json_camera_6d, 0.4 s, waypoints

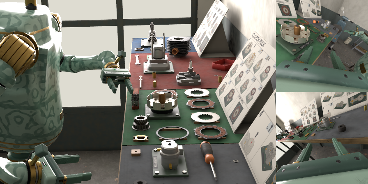R -154 202 1228, 83 -1 56, 50 48 -72, 68. L -59 -8 1772, 33 58 -75, -91 -2 -42, 60. Base. Camera 1499, -3 -95 -33
{"right": {"position": [-0.154, 0.202, 1.228], "rotation": [0.260, -0.878, -0.402, 0.496, 0.479, -0.724], "gripper": 0.068}, "left": {"position": [-0.059, -0.008, 1.772], "rotation": [0.258, -0.816, -0.517, -0.909, -0.023, -0.417], "gripper": 0.060}, "base": [0.000, 0.000, 0.000]}

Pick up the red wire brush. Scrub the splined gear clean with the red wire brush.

{"right": {"position": [-0.069, 0.116, 1.313], "rotation": [0.408, -0.900, -0.152, 0.562, 0.379, -0.735], "gripper": 0.066}, "left": {"position": [-0.020, -0.059, 1.863], "rotation": [0.064, -0.670, -0.740, -0.993, 0.030, -0.114], "gripper": 0.060}, "base": [0.000, 0.000, 0.000]}
